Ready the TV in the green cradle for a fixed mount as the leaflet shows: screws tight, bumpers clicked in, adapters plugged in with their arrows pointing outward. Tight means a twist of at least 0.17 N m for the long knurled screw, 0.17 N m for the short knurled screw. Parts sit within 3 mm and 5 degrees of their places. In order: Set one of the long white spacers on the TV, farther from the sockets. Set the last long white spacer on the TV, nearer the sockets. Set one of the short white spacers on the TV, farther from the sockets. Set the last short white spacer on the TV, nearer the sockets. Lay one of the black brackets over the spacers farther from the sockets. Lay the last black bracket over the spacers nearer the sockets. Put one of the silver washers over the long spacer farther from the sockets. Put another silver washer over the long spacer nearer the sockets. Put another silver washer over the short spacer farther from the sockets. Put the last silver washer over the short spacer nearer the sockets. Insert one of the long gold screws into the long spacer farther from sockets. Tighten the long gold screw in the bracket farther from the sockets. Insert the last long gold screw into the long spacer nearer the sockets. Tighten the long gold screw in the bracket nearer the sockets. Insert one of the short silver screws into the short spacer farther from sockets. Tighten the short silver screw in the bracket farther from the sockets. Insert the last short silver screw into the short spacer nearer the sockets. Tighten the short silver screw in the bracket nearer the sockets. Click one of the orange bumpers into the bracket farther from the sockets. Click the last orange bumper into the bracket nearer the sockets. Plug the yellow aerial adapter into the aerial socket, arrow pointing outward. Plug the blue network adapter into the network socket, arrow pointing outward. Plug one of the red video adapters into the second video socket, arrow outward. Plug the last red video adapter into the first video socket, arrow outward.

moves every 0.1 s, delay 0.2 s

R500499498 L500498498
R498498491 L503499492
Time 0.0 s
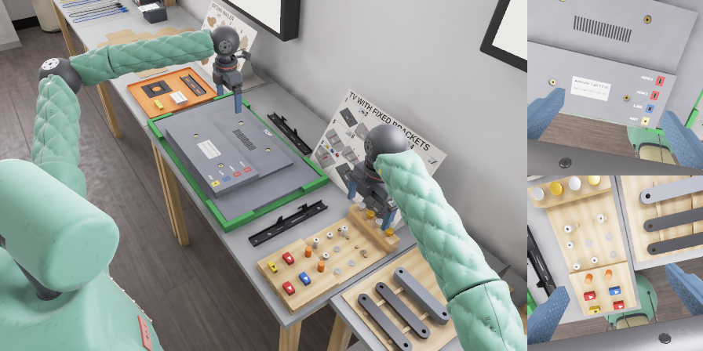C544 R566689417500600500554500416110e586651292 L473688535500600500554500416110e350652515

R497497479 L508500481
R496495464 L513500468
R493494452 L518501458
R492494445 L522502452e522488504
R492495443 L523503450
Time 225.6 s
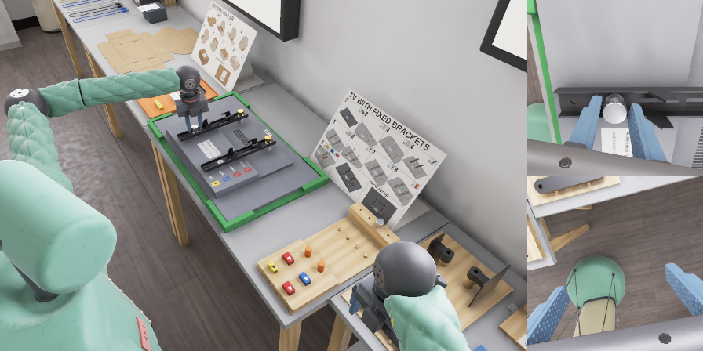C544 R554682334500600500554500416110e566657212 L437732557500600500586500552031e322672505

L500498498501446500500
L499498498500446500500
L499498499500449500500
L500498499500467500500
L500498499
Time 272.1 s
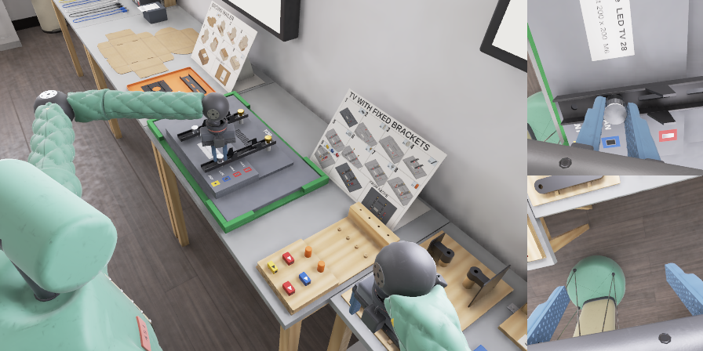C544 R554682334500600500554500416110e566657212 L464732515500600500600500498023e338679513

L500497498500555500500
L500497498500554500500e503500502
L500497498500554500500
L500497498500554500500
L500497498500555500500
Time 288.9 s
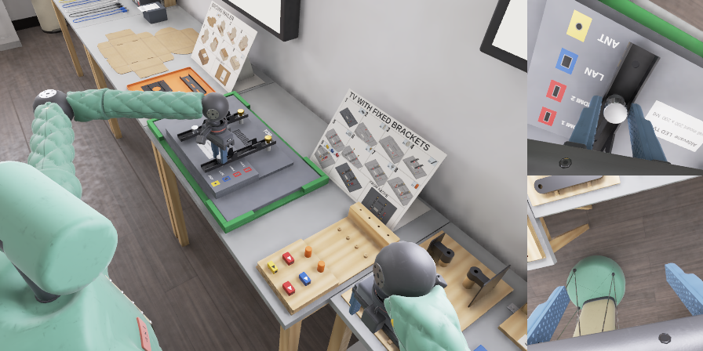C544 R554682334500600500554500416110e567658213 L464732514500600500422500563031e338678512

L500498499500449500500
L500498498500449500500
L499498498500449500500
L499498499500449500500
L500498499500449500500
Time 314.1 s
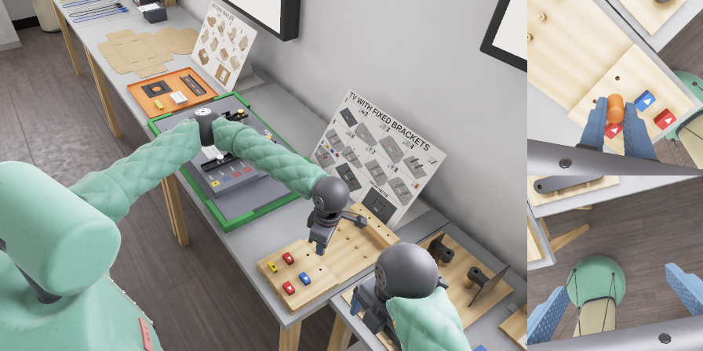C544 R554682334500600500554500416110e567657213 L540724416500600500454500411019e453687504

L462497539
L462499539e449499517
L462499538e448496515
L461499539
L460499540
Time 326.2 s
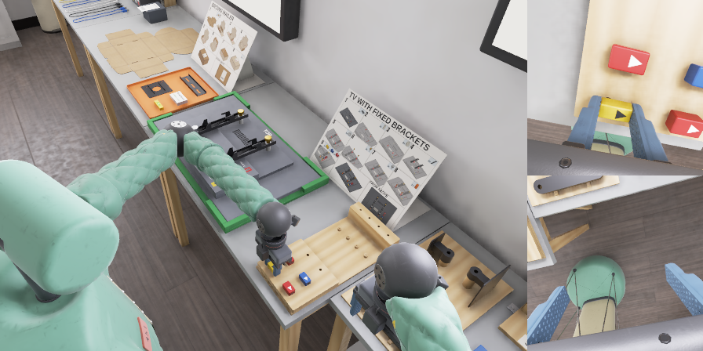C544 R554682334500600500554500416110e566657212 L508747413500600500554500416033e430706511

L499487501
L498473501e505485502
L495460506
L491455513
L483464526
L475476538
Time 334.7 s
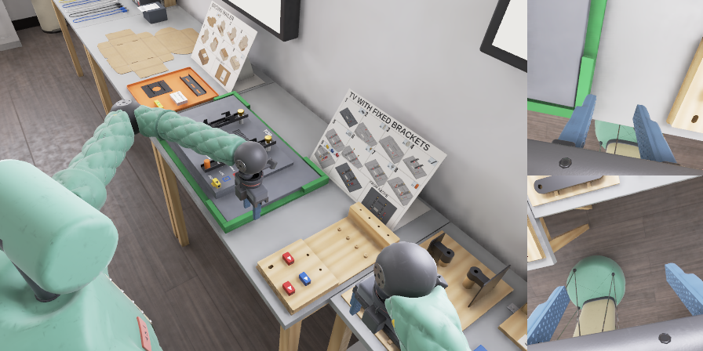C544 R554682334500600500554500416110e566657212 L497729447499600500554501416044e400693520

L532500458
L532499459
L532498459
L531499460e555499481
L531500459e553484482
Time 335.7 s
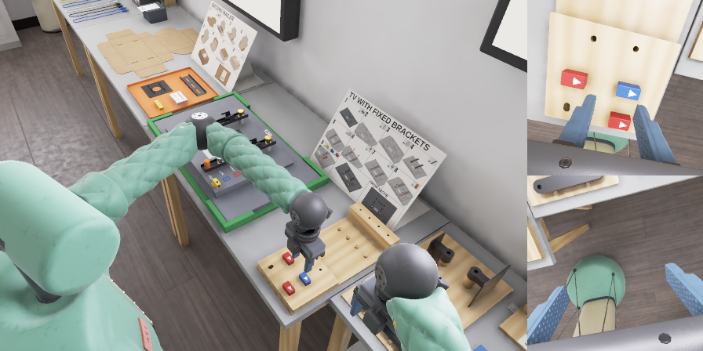C544 R554682334500600500554500416110e567657213 L529733406499600501554501416044e452694504

L499505500
hold
hold
hold
hold
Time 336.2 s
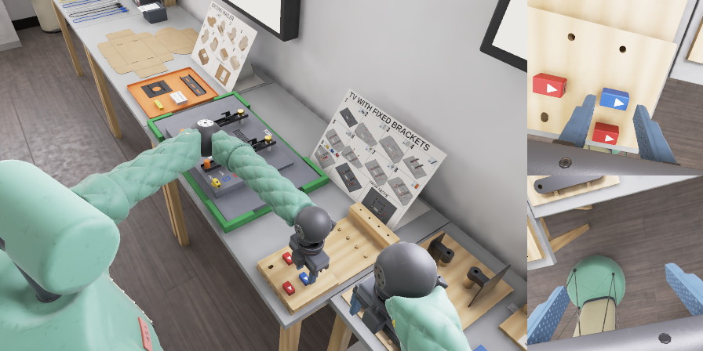C544 R554682334500600500554500416110e567657212 L531740404499600500554501416044e454698502

hold
L497498502
hold
L498499501
hold
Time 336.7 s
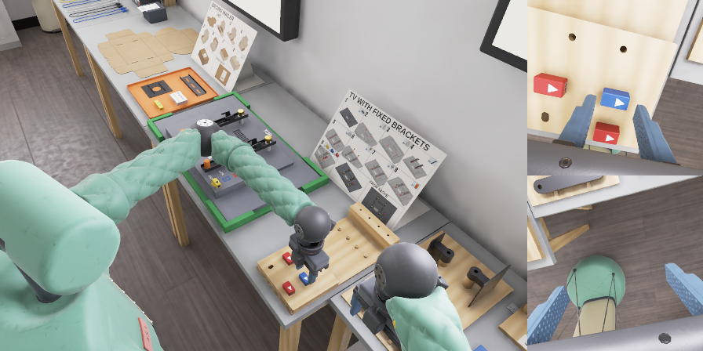C544 R554682334500600500554500416110e567657213 L530740404500600500554500416044e453698502

hold
L499506500
L500513500
L499515500
L499512500
L498507500
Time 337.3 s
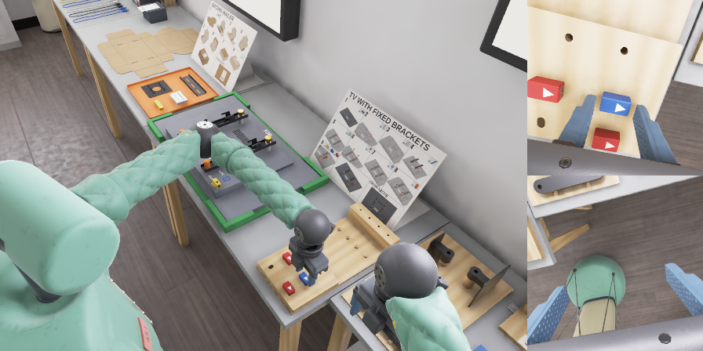C544 R554682334500600500554500416110e567657213 L531745404500600500554500416044e453700502

hold
hold
L499498500500500499479
hold
hold
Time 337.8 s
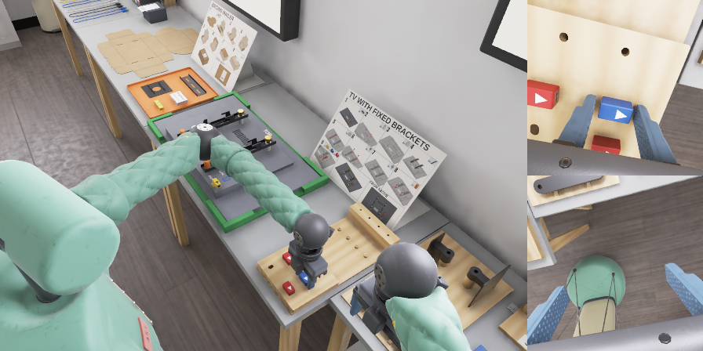C544 R554682334500600500554500416110e567657213 L531747404500600500554500416044e452702502

hold
hold
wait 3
L499487500
L499474501
L496461505
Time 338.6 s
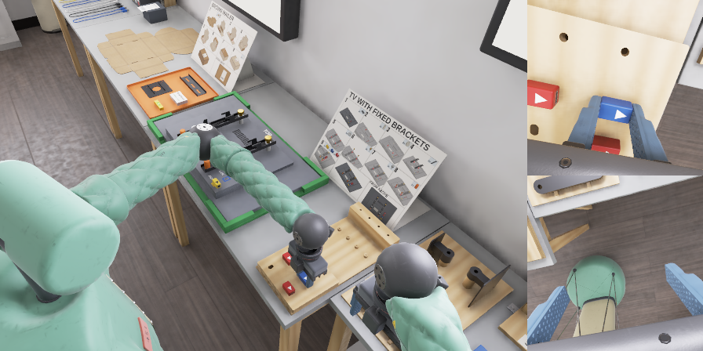C544 R554682334500600500554500416110e567657213 L531746404500600500554500416033e452702502

L491455510e496476507
L483461522
L476473534
L471485542
L470495544
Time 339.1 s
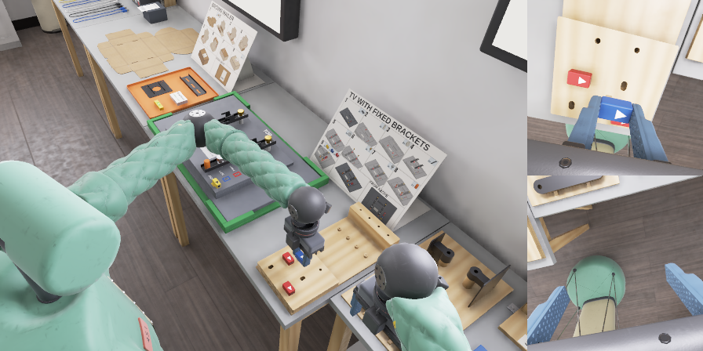C544 R554682334500600500554500416110e567657213 L524726414501600500554500416033e444690508

L469499545
L469499545e444495517
L470498545
L470498544
L469499544
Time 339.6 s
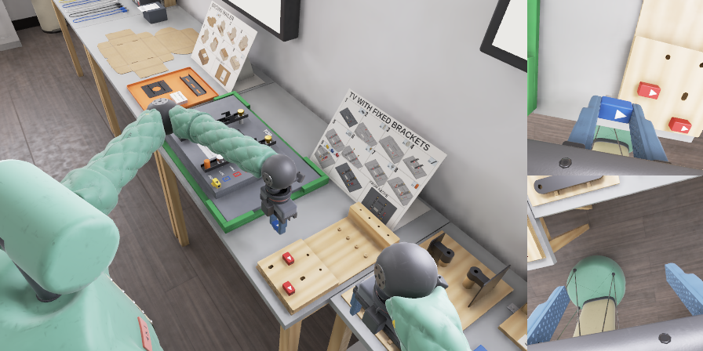C544 R554682334500600500554500416110e566657212 L510725436501600500554500416033e420688517

L469499545
L469499545
L469499545e448492500
L469499545e448492498
L470499544e451492496
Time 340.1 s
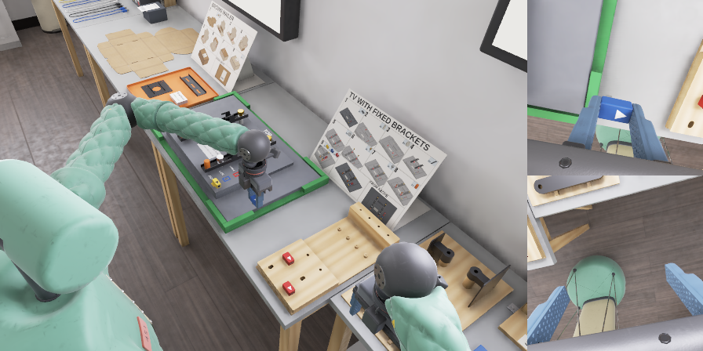C544 R554682334500600500554500416110e566657212 L492725463500600500554500416033e382684521

L469499545
L470499545
L472499542
L474500539
L482505526
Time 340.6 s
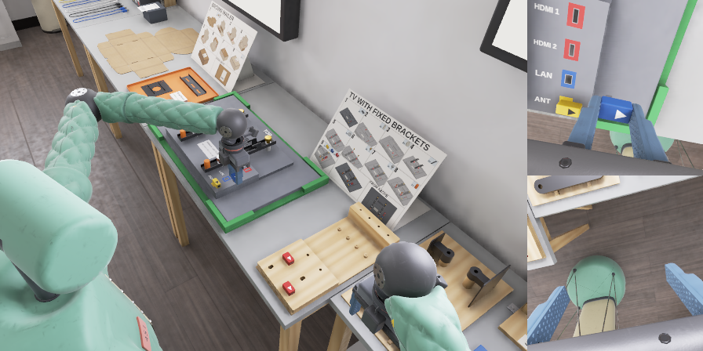C544 R554682334500600500554500416110e566657212 L477725488500600500554500416033e354679518

L489510514
L496507505
hold
hold
hold
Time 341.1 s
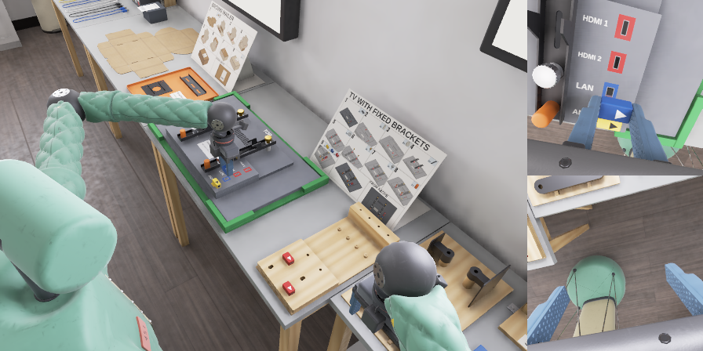C544 R554682334500600500554500416110e567657212 L471728496500600500554500416033e347679516

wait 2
L500498498
hold
L500499498
L500499498
hold
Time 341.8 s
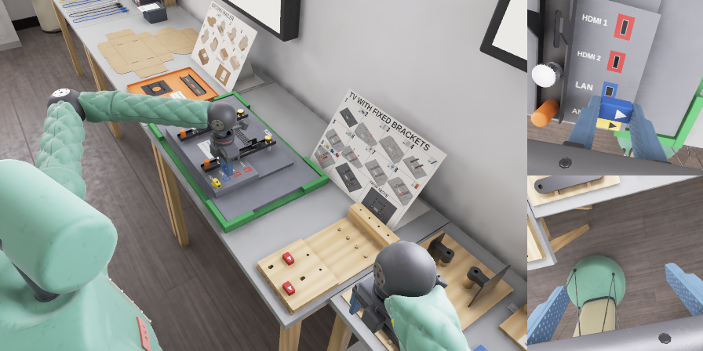C544 R554682334500600500554500416110e567657212 L471728495500600500554500416033e347679516

hold
L499505499
L499513499500499500500
L499514499
L500510500500500500500
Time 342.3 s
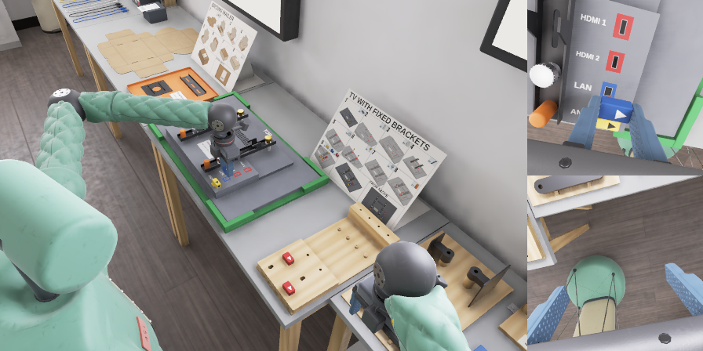C544 R554682334500600500554500416110e567657212 L472729495500600500554500416033e347679516

L500507499
L499505499
L499502499
hold
hold
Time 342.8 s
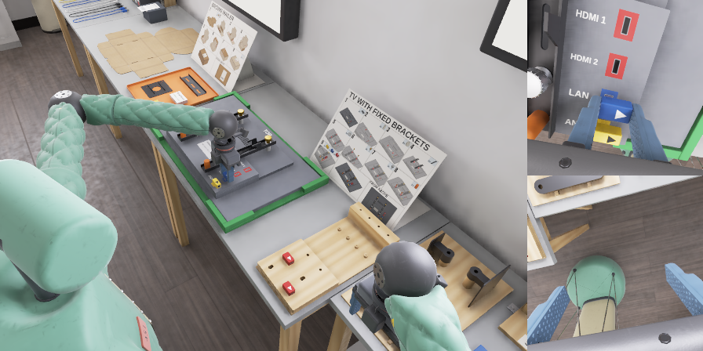C544 R554682334500600500554500416110e567657212 L472735495500600500554500416033e347680516

L500504499
L500507499
L500508499
L500509499
L500512499
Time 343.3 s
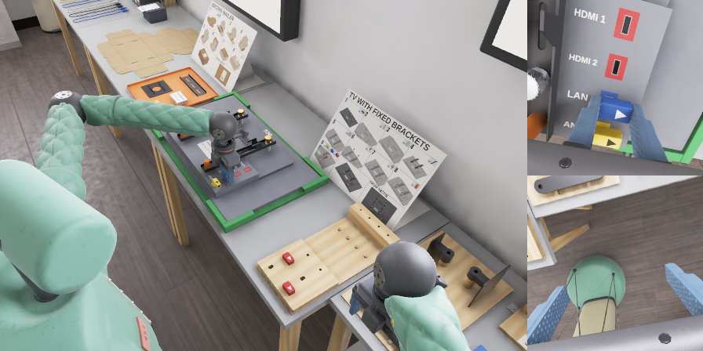C544 R554682334500600500554500416110e567657212 L472736495500600500554500416033e347681516

L499513499
hold
L499511499
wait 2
L500504499
L500498499
L500496499e504496502
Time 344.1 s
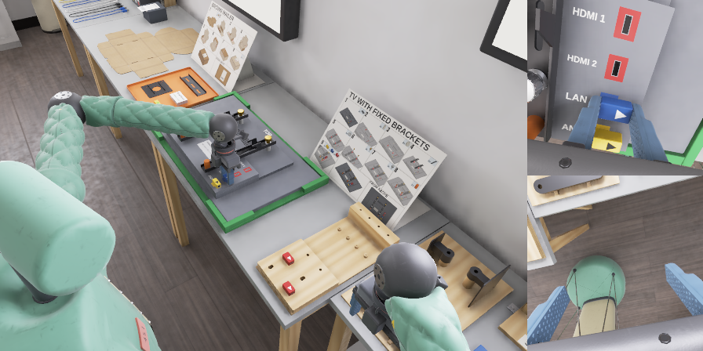C544 R554682334500600500554500416110e567657213 L472738495500600500555500416033e347681516

Le505498501
hold
hold
hold
L500498499
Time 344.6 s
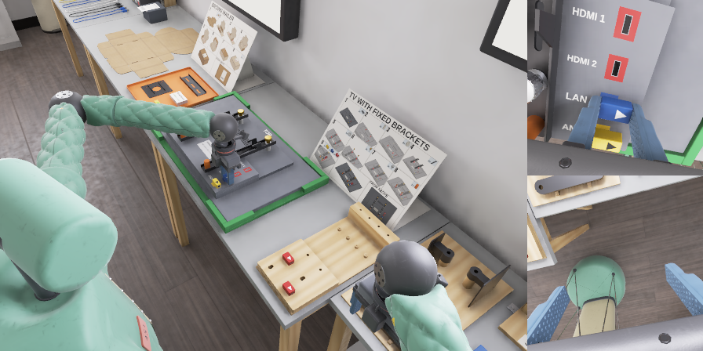C544 R554682334500600500554500416110e567656212 L472738495500600500554500416033e347680516

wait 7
L500498499500500500511
hold
hold
L499499499
L499499499
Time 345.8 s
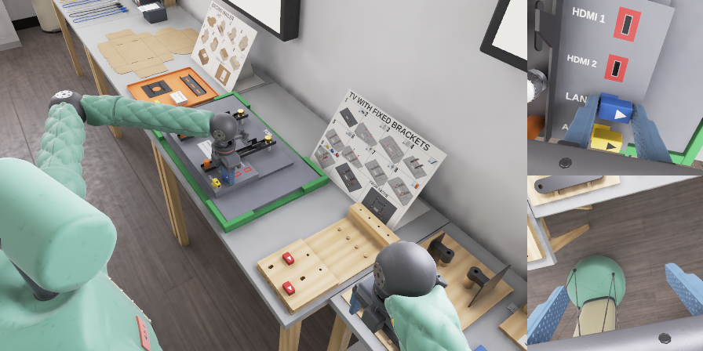C544 R554682334500600500554500416110e566656212 L472737495500600500554500416044e347681516

L499491499
L500479498
L507476488
L517482473
L526489461
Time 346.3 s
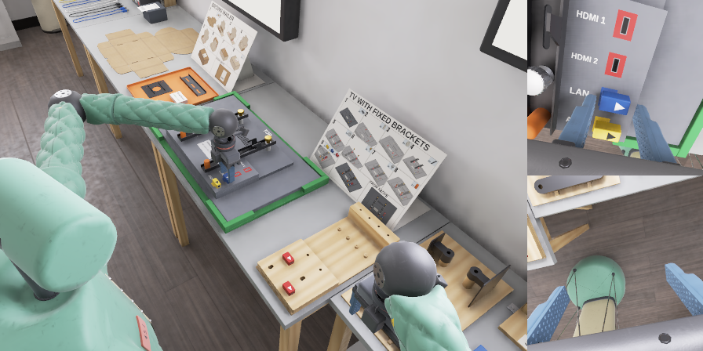C544 R554682334500600500554500416110e566656212 L473731494500600500554500416044e349680516

L529495456
L529498454e552510509
L529499454e555509507
L528499455
L529499453
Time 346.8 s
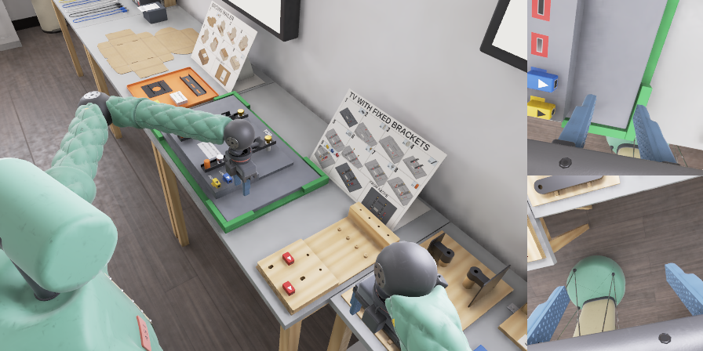C544 R554682334500600500554500416110e567656212 L486729473500600500554500416044e367684520

L529499454
L529499455
L529499455e560507495
L528498456
L528498455
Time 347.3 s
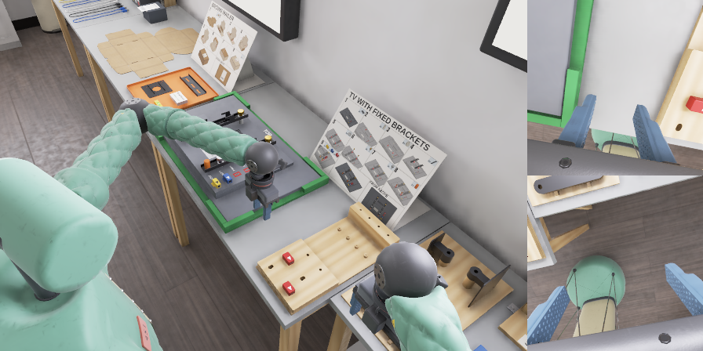C544 R554682334500600500554500416110e566656212 L502729448500600500554500416044e397690520

L529499455
L526507459
L521518466
L514523477
L505521490500501499500
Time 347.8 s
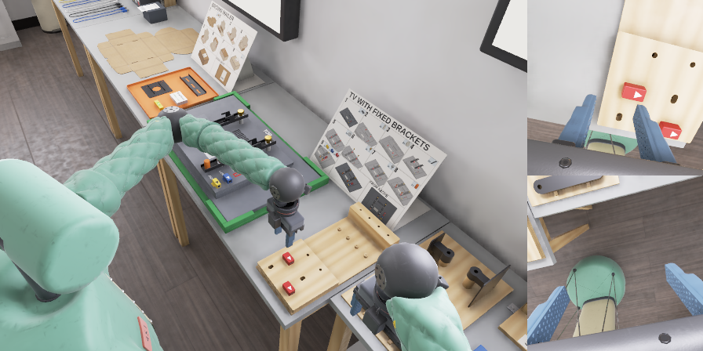C544 R554682334500600500554500416110e566656212 L517731425499600500555500416044e427694514

L500515497
hold
hold
hold
hold
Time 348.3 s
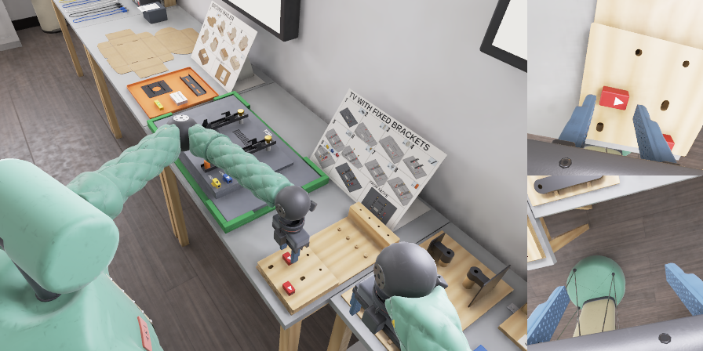C544 R554682334500600500554500416110e567656212 L520739420500600500554500416044e434700511

L499499501
hold
L498499502
L498499502
hold
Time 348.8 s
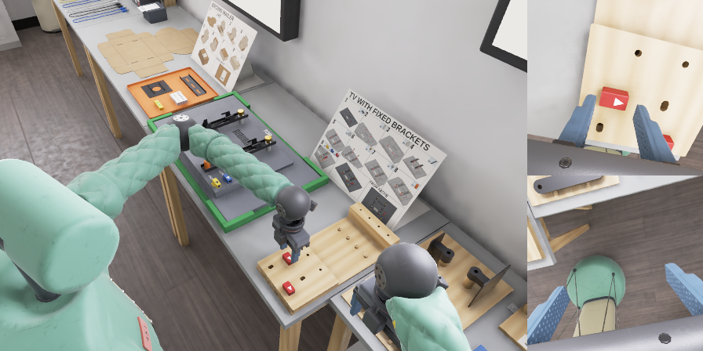C544 R554682334500600500554500416110e566656212 L520740421500600500554500416044e433700511

hold
L498507500
L498514500e499506499
L498516500
L499512500
